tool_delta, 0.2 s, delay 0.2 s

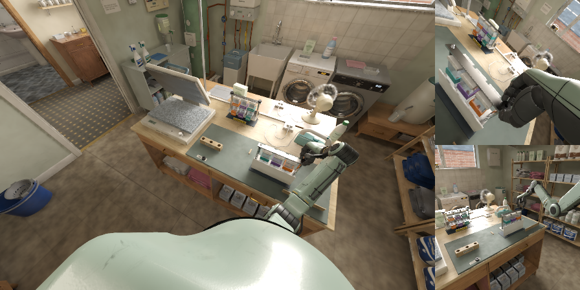R 469 688 457, -1 100 1, 21 -1 98, 20, tips 20 34 149, 30 73 150, 8 74 149, -14 52 67. Base. Camera 944, 0 78 63, 100 0 0

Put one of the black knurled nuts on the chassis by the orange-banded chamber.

R500501502500499530485t504525493i499487496m499490495r500500500 B500500500
